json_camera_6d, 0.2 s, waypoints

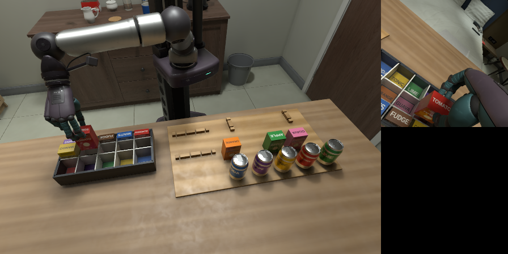R -333 8 628, 3 67 74, 19 72 -66, 32, tips 15 22 125, 24 68 126, 7 69 125, -10 43 55, -22 42 51. Base. Camera 623, -3 -67 -74
{"arm": {"position": [-0.333, 0.008, 0.628], "rotation": [0.982, -0.160, 0.101, 0.186, 0.724, -0.664], "gripper": 0.032, "thumb": [0.015, 0.022, 0.125], "index": [0.024, 0.068, 0.126], "middle": [0.007, 0.069, 0.125], "ring": [-0.010, 0.043, 0.055], "little": [-0.022, 0.042, 0.051]}, "base": [0.000, 0.000, 0.000]}

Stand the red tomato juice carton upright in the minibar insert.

{"arm": {"position": [-0.349, 0.020, 0.636], "rotation": [0.985, -0.144, 0.094, 0.170, 0.725, -0.667], "gripper": 0.017, "thumb": [0.016, 0.033, 0.122], "index": [0.023, 0.062, 0.124], "middle": [0.006, 0.062, 0.123], "ring": [-0.010, 0.044, 0.055], "little": [-0.022, 0.042, 0.050]}, "base": [0.000, 0.000, 0.000]}
